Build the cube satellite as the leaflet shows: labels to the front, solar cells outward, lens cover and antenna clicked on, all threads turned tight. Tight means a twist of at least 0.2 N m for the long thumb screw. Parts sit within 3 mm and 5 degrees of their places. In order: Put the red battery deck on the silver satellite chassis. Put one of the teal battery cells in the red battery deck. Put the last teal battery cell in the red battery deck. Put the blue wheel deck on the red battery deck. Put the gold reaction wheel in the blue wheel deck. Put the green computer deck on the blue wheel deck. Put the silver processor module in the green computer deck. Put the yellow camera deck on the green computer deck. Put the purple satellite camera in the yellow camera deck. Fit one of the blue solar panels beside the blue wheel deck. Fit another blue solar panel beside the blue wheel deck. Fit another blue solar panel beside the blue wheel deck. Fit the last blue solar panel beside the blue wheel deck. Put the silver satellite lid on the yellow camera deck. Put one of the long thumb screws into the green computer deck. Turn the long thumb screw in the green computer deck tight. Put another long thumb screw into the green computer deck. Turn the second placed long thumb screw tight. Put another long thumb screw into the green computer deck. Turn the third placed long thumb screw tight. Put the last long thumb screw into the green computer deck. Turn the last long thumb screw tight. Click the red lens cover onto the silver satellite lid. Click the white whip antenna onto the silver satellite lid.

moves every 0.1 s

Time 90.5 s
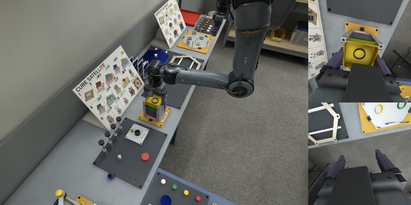C550 R612664555500600500543500590094e649532577 L503686411501600501590500457087e588624381

hold
hold
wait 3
L500502500
L500505500
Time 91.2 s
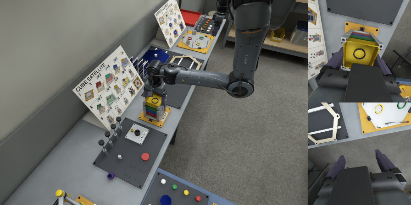C550 R612664555500600500543500590094e649532577 L503687411500600500590500457087e588624380

L500506500
L500505500
hold
L500501500
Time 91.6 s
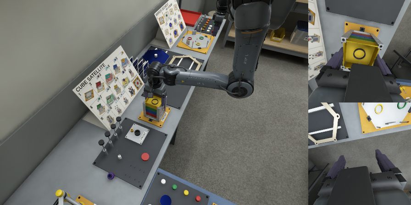C550 R612664555500600500543500590094e649532577 L503689411500600501590500457087e587624380

L500501500500499500500
hold
L501502500500500500510
hold
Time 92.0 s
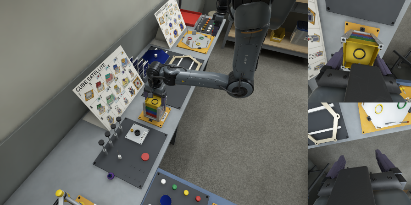C550 R612664555500600500543500590094e649532577 L503689411500600500590500457087e587624380

hold
hold
L500500500
hold
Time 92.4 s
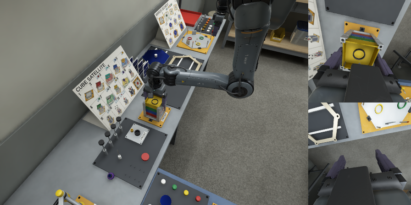C550 R612664555500600500543500590094e649532577 L503689411500600500590500457094e587624380

hold
hold
L500485500
L499470498500498500496
L494467488500491500500e499500503
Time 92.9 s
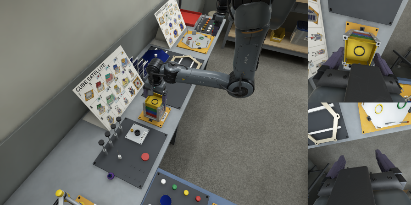C550 R612664555500600500543500590094e649532577 L503682410500600500591500458094e588624380

L488472476500482499490e494502506
L482485466501473498500e488503509
L478498460501468498483e483504510
L476504457501466498500
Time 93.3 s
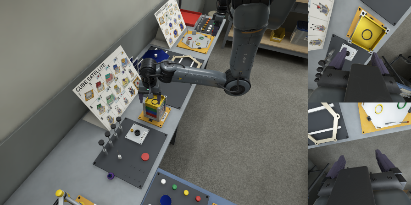C550 R612664555500600500543500590094e649532577 L495675396502600502600498495077e584625384

L476506456501465498494
L476506456501465498500
L476506456501465499494
L475505456501465500500
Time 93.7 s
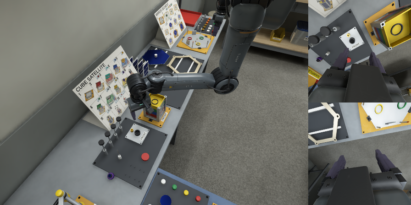C550 R612664555500600500543500590094e649532577 L484678377503600506588495547065e572627388

L476505457501465500494
L476505456501465499500
L475506456502466499494
L475505456502466500500
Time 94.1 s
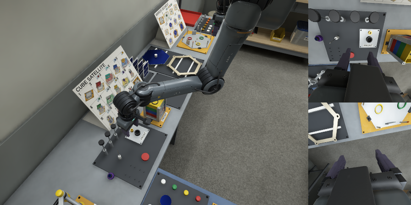C550 R612664555500600500543500590094e649532577 L473680358499599510551491586053e556626386

L475505457501466500495
L475505456501465500500
L475505455502465500496
L476507456502466500500
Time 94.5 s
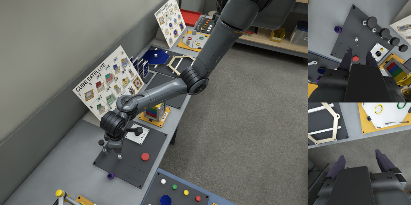C550 R612664555500600500543500590094e649532577 L462683338494599512499488599044e538621381

L476511457501468500500
L479521461500471500500e458475483
L483530467500475501500e462473481
L486530475500480501500
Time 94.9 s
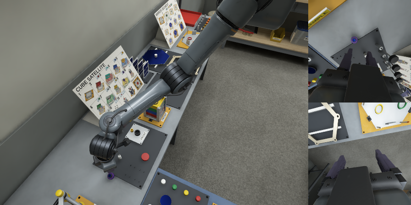C550 R612664555500600500543500590094e649532577 L453692321488599511456485589044e519610373

L489524480499484501500
L493513488499491501500
hold
L500501500
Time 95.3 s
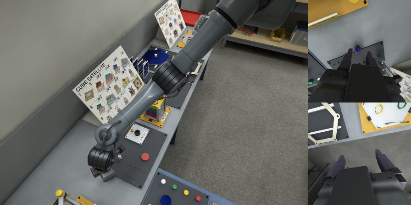C550 R612664555500600500543500590094e649532577 L449698316486599509443485581044e514604365

hold
L500501499
R500505500e498505500 L500506499e500505499
R500513500e498513500 L500513500e500513500
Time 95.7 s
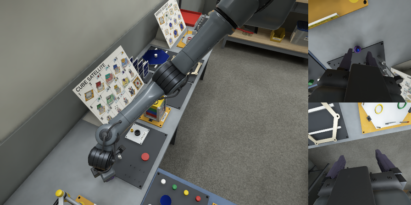C550 R612665555500600500543500590094e649533577 L449700316486599508443485581044e514605365

R500519500e499518500 L500518500e500519501
R500518500e499518500 L500518500e500520501
R500512500e500512500 L500513500e500514500
R500505500 L500505500e500506500
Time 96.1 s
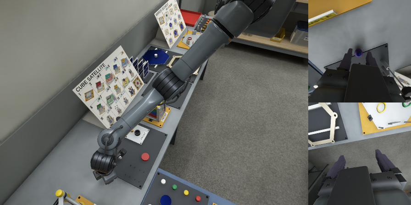C550 R612673555500600500543500590094e649540577 L449707316486599508443485581044e514613366

hold
hold
hold
L500505501501500499500
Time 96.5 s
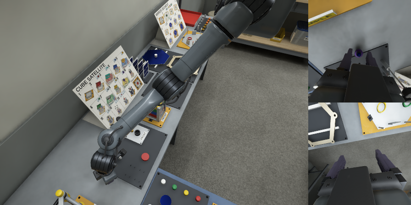C550 R612673555500600500543500590094e649540577 L449707316486599509443485581044e514613366

L501510502501500497500
L501513502
L501515503
L501510503
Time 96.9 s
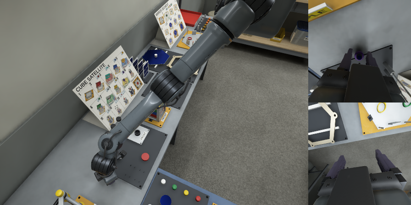C550 R612673555500600500543500590094e649540577 L450713317489599509443486581044e513609360

hold
hold
L500500500500500500460
L501501500500500500460
L500500500500500500460
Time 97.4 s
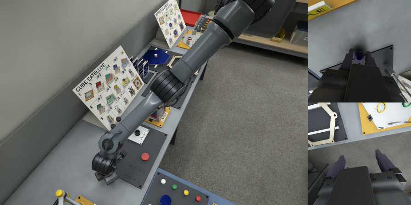C550 R612673555500600500543500590094e649540577 L450714317489599509443486581032e513609359

L500500500500500500461
hold
L500500500
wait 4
L502484502500501500500e501509521
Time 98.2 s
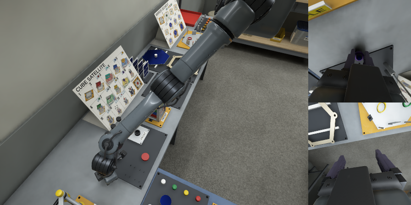C550 R612673555500600500543500590094e649540577 L450713317489599509443486581028e513609359

L505467507e505518538
L508462517499502500500e513523543
L512462523498504500500e521525537
L515461528498505500500
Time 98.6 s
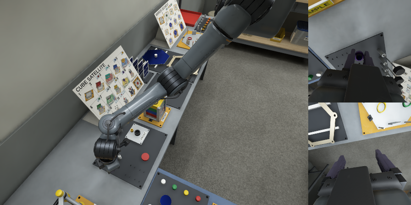C550 R612673555500600500543500590094e649540577 L454695325488599507447488584028e519619377

L516461531498505500500
L519471537498506501500
L523484544498507501500
L525493549498508501500
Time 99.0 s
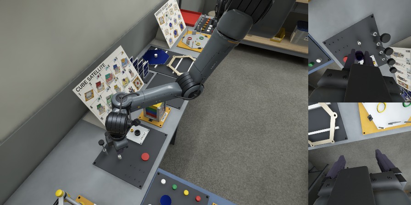C550 R612673555500600500543500590094e649540577 L463684342487599504455491589028e537629382

L525496549499508502500
L526495548499507502500
L526495548498507502500
L526496547497508502500e546505499
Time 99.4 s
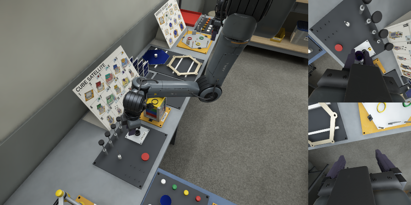C550 R612673555500600500543500590094e649540577 L475682363483599502466492594028e558635383

L525495547497508502500e543502494
L525495547498508502500e538499488
L524494547498507502500e534497484
L524494547498507502500
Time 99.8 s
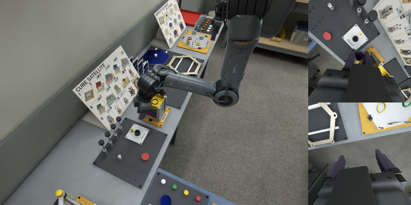C550 R612673555500600500543500590094e649540577 L486679383480598499477496597028e575635377

L525494547498508502500
L525496547498508502500
L524498547498508502500e491490459
L522502541498506502500e487492470
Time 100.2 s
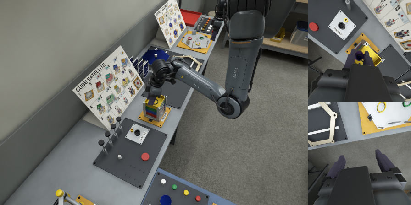C550 R612673555500600500543500590094e649540577 L497678404477597498488500599028e576631360

L517506532499505501500e487495485
L509505519500503501500e493500497
L503502507e498501500
hold
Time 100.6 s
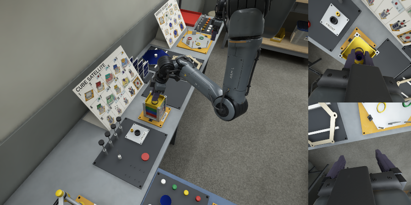C550 R612673555500600500543500590094e649540577 L501680411476597498492500600028e572629355

hold
hold
hold
hold
L499505500
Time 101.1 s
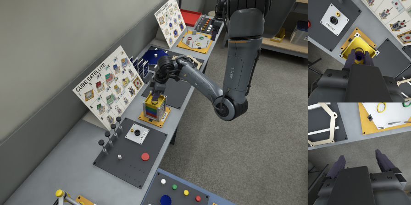C550 R612673555500600500543500590094e649540577 L501680410475597498492500600028e573630356

L499511500
L500513500500500499500
L500511500
L499509499
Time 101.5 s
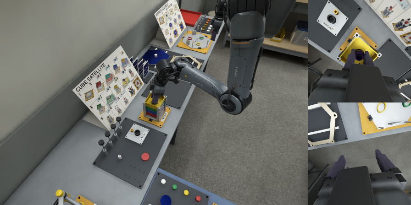C550 R612673555500600500543500590094e649540577 L500685410477597498492500600028e581632365

L500507499
L501504500
hold
hold
L500502500500500500512
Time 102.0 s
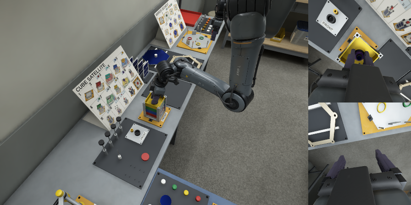C550 R612673555500600500543500590094e649540577 L500686410476597498492500600028e584632368

hold
hold
hold
hold
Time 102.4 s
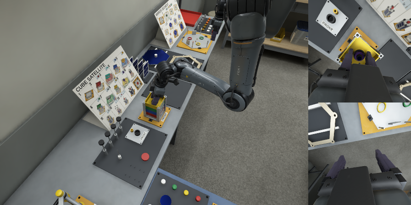C550 R612673555500600500543500590094e649540577 L501687410476597498492500600040e585632369

hold
hold
L500500500
hold
hold
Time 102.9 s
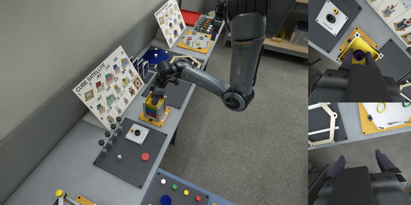C550 R612673555500600500543500590094e649540577 L501687410476597498492500600040e585632369

R500498500 L500498500e499498500
R500492500e500492500 L500492500e499493500
R500485500e500485500 L500484500e499485500
R500478500e499478500 L500478500e496480496
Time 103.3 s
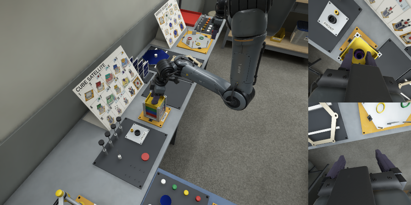C550 R612669555500600500543500590094e649536577 L501683410476597498492500600040e584629369

R500474500e498473500 L500474501e489479488
R500477500e498476500 L500477500e492480492
R500481500e500481500 L499481499e499481499
R500482500e501483500 L501483501e503481502
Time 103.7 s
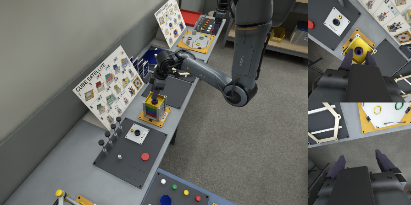C550 R613659555500600500543500590094e648525577 L500673410476597498492500600040e582620366

R500481500e500481500 L501481500e500480500
R500481500e500481500 L500481500e500480501
R500482500e500483500 L500482500e503481504
R500486500e502488500 L500487500e510481512
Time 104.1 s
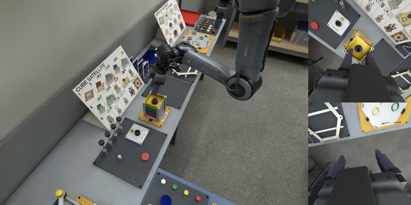C550 R612650555500600500543500590094e648517577 L501664410476597498492500600040e582611367

L500494500e510488511
Le504496505
hold
hold
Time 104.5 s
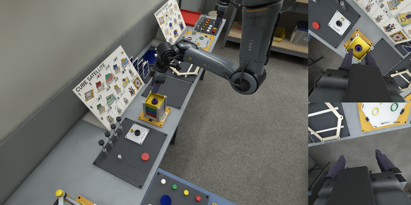C550 R613649555500600500543500590094e649516577 L501663410476597498492500600040e585608370

hold
R500499500 B500500499
B501496497
B501487493
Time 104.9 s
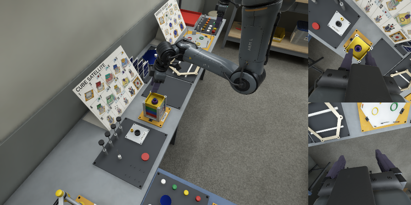C550 R613649556500600500543500590094e649516578 L500663412476597498492500600040e585608370

B502476487
B502466482
B503457477
B504450473
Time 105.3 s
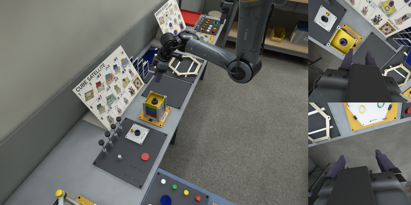C550 R627649570500600500549500587094e662516588 L505663434476597500499500600040e587608385

B504444470
B504439467
L501500500 B504436466
B503435465
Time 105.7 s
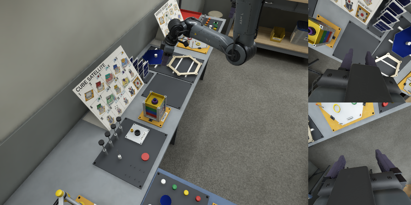C550 R651649593500600500558500582094e687516606 L516663470476597502509500600040e592608411

B503435465
B504437465
B504440467
B503445470
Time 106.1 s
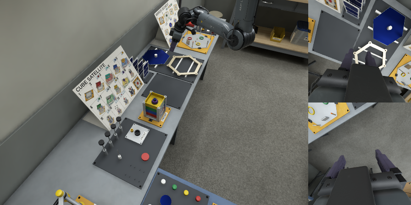C550 R679649613500600500566500575094e716516622 L531663504477597505519500598040e600608439

B503451474
B503459478
B503468482
B502477487
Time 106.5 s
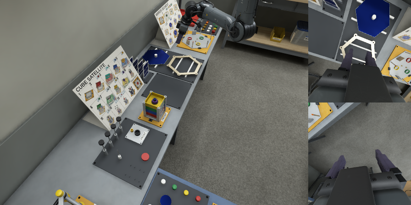C550 R696649624500600500571500571094e736516631 L542663525477597506526500597040e607608456

B501487493
hold
hold
hold
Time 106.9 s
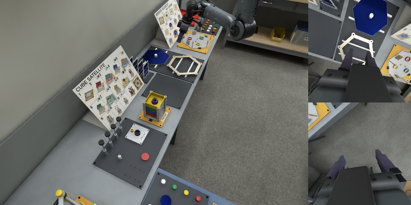C550 R698649624500600500571500570094e740516633 L543663526477597506526500596040e609608459

hold
hold
hold
L487504493500501499506
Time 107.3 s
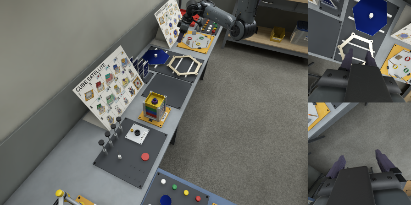C550 R698649624500600500571500570094e740516633 L543663526477597507527500596040e609608459

L474509485499502497516
L467512480498503496500
L462513476498503496525
L461514475499503495500
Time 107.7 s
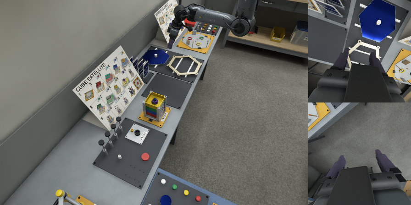C550 R698649625500600500571500570094e740516633 L527668517484599505531500595065e614610474

L461514476499504495510
L460514475498504496500
L460514475498503496506
L459514475498503496500
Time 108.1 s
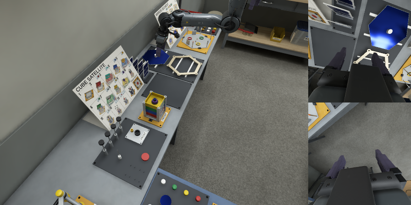C550 R698649625500600500571500570094e740516633 L509675506492600504536499593080e603611486

L459513476498503496506
L460513475498503496500
L462512476498503496500
L468510480498503497500
